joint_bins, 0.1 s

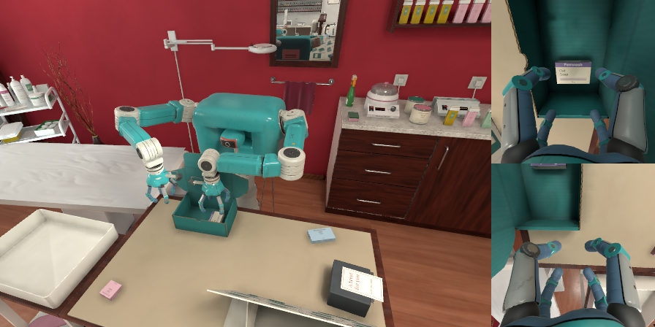R joints 98 45 -82 86 -76 86 -82, 506 -146 174, -2 1 -100, 78 -63 -2, 51, tips 0 -32 123, 32 0 123, 0 32 123, -32 0 123. L joints 86 29 -71 95 -93 91 -47, 430 33 109, 1 0 -100, -63 -78 0, 87, tips 0 51 123, 51 0 123, 0 -50 123, -50 0 123. Torso joints 396. Base. Camera 1104 423 817, -78 -29 -56, -32 95 -4

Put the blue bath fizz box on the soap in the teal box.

128 128 128 128 128 128 128 102 128 128 128 128 128 128 128 128 128 128 128 128 124 141 130 140 129 129 129 177 128 128 128 128 128 128 128 128 128 128 128 128 128 128 128 128
